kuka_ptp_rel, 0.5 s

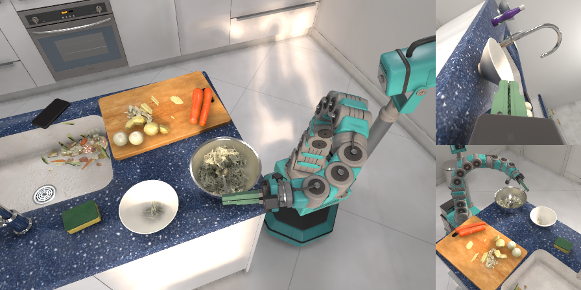R joints -55 1 -3 24 -81 24 40, 563 247 979, 95 -31 -10, -8 -51 86, 1. Torso joints 210. Camera 711 583 1695, -21 -57 -79, -94 35 0

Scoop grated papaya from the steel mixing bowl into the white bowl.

PTP_REL {A1 1.17, A2 -1.84, A3 1.13, A4 1.04, A5 0.69, A6 -1.34, A7 1.78}
GRIP(0.0)
